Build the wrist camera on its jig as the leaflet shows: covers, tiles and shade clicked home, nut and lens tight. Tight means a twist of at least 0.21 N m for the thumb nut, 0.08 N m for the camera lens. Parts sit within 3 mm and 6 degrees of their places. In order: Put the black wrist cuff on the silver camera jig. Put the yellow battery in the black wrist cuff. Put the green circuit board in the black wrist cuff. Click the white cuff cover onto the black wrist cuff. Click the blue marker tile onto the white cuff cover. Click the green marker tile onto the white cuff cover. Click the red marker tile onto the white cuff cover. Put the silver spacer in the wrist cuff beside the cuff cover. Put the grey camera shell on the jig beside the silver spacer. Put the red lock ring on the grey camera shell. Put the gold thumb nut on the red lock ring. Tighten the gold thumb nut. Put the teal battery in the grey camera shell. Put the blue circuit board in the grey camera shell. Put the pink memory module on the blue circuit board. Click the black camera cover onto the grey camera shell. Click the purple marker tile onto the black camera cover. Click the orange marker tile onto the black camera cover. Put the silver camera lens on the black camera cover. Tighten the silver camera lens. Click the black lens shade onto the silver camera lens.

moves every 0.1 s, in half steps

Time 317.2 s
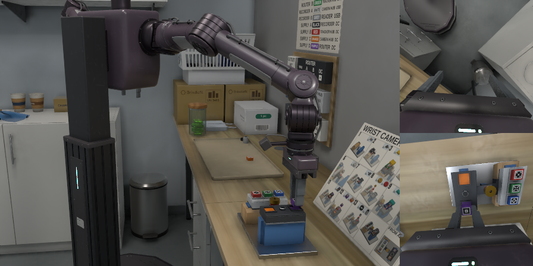C514 R560602487500600500487500599023e505499528 L410578767500600500426500568110e354475732

hold
R497498502
R495498504
hold
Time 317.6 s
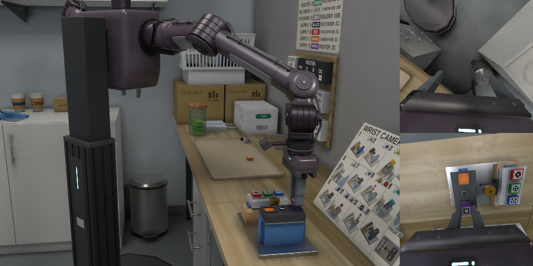C514 R560602487500600500487500599023e504499527 L410578767500600500426500568110e354475732

hold
hold
R497500500
R496504498
R496506498
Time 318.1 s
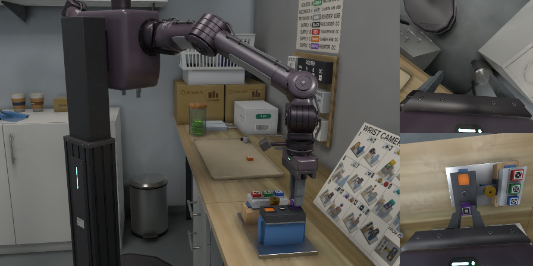C514 R559603487500600500487500599023e504499527 L410578767500600500426500568110e354475732

R496504498
R497504500
hold
R498504501
